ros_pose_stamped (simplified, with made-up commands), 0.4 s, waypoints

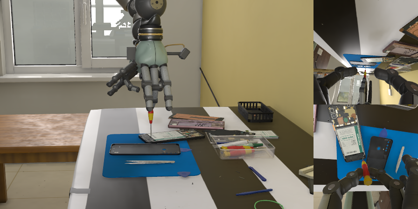R 357 42 809, 0 -11 -99, 22 -97 10, 6, tips 0 -12 144, 23 78 145, 0 11 146, -23 78 145. L 348 270 788, 0 -71 -71, 100 0 0, 29, tips 0 24 129, 23 -102 129, 0 -23 131, -23 -103 129. Base. Camera 322 -1054 1051, 4 97 -22, 100 -4 0
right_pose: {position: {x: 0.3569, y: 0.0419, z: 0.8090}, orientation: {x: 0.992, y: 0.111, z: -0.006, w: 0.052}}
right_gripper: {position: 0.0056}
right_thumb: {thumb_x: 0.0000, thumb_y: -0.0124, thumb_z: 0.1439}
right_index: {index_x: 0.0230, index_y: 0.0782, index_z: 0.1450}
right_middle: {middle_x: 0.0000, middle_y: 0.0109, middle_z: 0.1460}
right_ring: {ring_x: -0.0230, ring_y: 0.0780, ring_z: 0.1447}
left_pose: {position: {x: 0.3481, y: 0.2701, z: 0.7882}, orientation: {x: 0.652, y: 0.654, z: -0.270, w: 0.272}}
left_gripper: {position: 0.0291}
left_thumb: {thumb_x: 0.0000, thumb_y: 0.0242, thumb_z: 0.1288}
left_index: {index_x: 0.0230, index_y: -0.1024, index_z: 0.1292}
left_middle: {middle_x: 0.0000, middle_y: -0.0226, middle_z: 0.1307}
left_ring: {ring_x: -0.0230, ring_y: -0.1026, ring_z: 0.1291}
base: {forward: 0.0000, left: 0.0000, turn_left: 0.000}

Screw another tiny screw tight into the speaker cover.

right_pose: {position: {x: 0.3583, y: 0.0396, z: 0.8087}, orientation: {x: 0.836, y: 0.545, z: 0.016, w: 0.055}}
right_gripper: {position: 0.0000}
right_thumb: {thumb_x: 0.0000, thumb_y: 0.0072, thumb_z: 0.1341}
right_index: {index_x: 0.0230, index_y: 0.0779, index_z: 0.1451}
right_middle: {middle_x: 0.0000, middle_y: -0.0180, middle_z: 0.1290}
right_ring: {ring_x: -0.0230, ring_y: 0.0783, ring_z: 0.1446}
left_pose: {position: {x: 0.3482, y: 0.2701, z: 0.7881}, orientation: {x: 0.652, y: 0.654, z: -0.270, w: 0.272}}
left_thumb: {thumb_x: 0.0000, thumb_y: 0.0241, thumb_z: 0.1288}
left_index: {index_x: 0.0230, index_y: -0.1016, index_z: 0.1300}
left_middle: {middle_x: 0.0000, middle_y: -0.0227, middle_z: 0.1307}
left_ring: {ring_x: -0.0230, ring_y: -0.1026, ring_z: 0.1292}
